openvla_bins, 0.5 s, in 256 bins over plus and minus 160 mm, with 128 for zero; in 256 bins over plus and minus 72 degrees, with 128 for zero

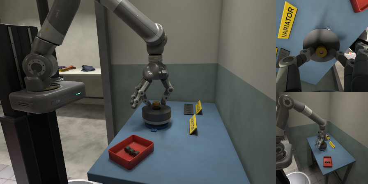R 80 42 779, 4 97 26, -98 9 -18, 45, tips 0 -36 175, 30 105 172, 0 33 178, -30 103 172. Base. Camera 361, -4 -96 -26

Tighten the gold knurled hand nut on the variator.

128 120 126 128 128 128 100 128 131 128 128 134 123 128 128 128 128 137 122 128 128 128
